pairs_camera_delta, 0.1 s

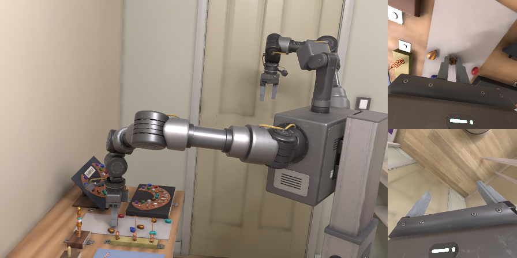R 367 -155 1970, -7 97 23, -62 14 -77, 110. L -276 319 1381, -6 97 23, -8 -24 97, 17. Base. Camera 670, 7 -97 -23

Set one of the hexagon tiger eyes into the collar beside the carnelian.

R: position x=+0 y=+0 z=+0 | L: position x=+5 y=-22 z=+2 rotation rx=+0.3 ry=-0.7 rz=-0.1 grip=-17 | base forward=+0 left=+0 turn_left=+0.0
